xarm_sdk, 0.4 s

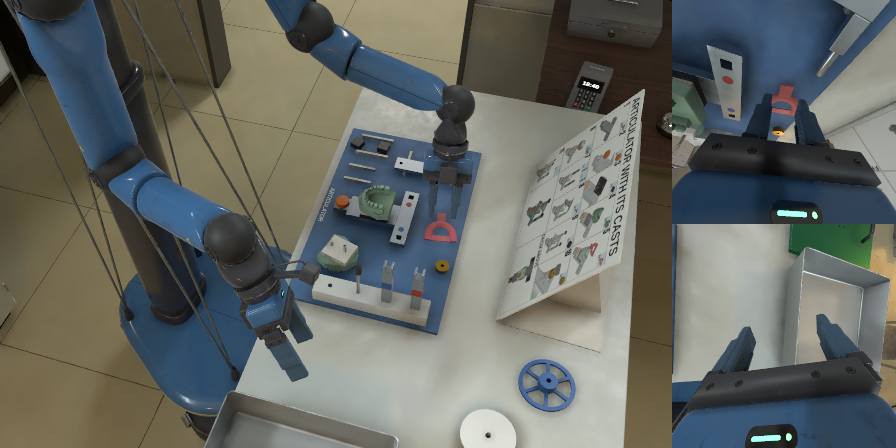R 490 -374 162, 54 -20 -82, 32 -85 42, 86. L 592 87 39, 11 -40 -91, 96 26 0, 34. Base. Camera 769 -831 1157, -26 56 -78, 92 39 -2
right.set_servo_cartesian([490.2, -373.8, 161.9, 152.9, -22.9, 31.9])
right.set_gripper_position(780)
left.set_servo_cartesian([591.8, 87.1, 39.5, -180.0, 24.2, 105.3])
left.set_gripper_position(308)
base.move(0.0, 0.0, 0.0)

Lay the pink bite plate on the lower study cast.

right.set_servo_cartesian([490.3, -373.8, 161.9, 153.0, -22.9, 32.0])
left.set_servo_cartesian([592.0, 86.8, 25.9, -179.9, 24.2, 105.9])
left.set_gripper_position(118)
base.move(-0.1, 0.0, 0.0)
